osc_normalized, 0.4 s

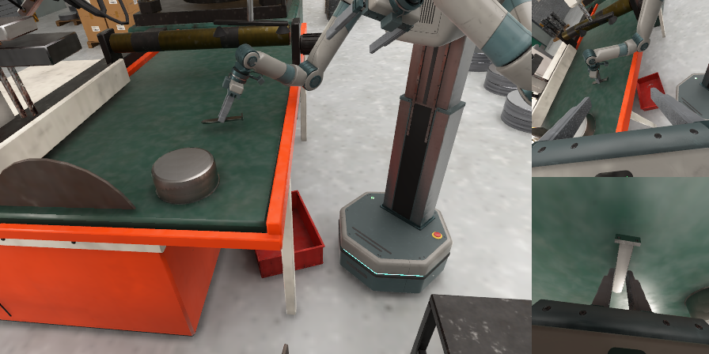R 692 -419 1002, 42 -26 -87, 53 85 1, 25. L 529 78 1341, -4 -77 -63, -84 36 -39, 128. Camera 1271 695 1612, -45 -66 -60, -79 61 -8

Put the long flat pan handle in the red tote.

[-0.330, 0.459, 0.025, 0.081, -0.026, 0.277, 0.76, -0.003, 0.004, 0.001, 0.000, 0.000, 0.000, -1.00]
